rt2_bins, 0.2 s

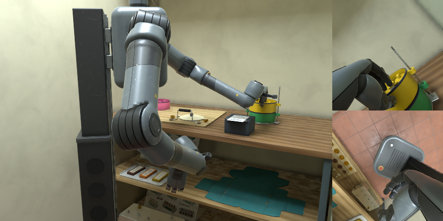R 190 -6 751, 14 92 -36, -29 -31 -91, 35, tips 17 21 124, 26 72 125, 6 73 124, -15 73 121. L 705 362 963, 32 51 -80, -46 -66 -60, 21, tips 17 -28 124, 25 -65 124, 6 -65 124, -14 -68 121. Base. Camera -7 -1023 1244, 14 97 -21, 99 -15 -1

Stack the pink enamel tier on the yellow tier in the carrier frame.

0 128 128 128 128 128 128 163 128 128 128 128 128 128 128 128 128 128 128 128 112 134 141 126 129 135 201 128 127 128 128 128 128 128 128 128 128 129 128 128 128 128
